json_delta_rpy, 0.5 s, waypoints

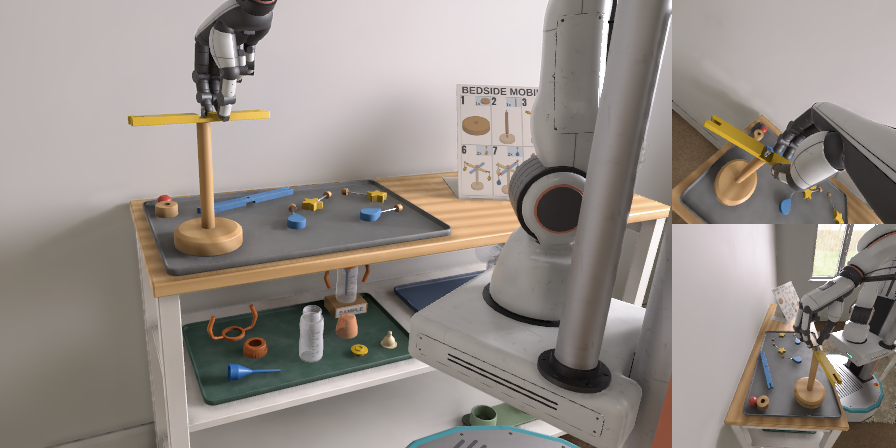R 605 239 260, 6 3 -100, 97 -22 5, 16, tips 20 46 177, 34 83 178, 9 83 178, -14 61 79, -31 59 73. Camera -208 819 431, 62 -69 -36, -73 -68 4

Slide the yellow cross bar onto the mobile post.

{"arm": {"position": {"x": -0.1, "y": -0.2, "z": -1.1}, "rotation": {"roll": 0.0, "pitch": 0.2, "yaw": -0.1}, "grip": 0.16, "thumb": {"thumb_x": -0.2, "thumb_y": -2.4, "thumb_z": 0.4}, "index": {"index_x": -0.1, "index_y": 2.3, "index_z": 0.1}, "middle": {"middle_x": 0.4, "middle_y": 2.4, "middle_z": 0.3}, "ring": {"ring_x": -0.5, "ring_y": -0.2, "ring_z": 0.0}, "little": {"little_x": 0.6, "little_y": -0.1, "little_z": 0.1}}}
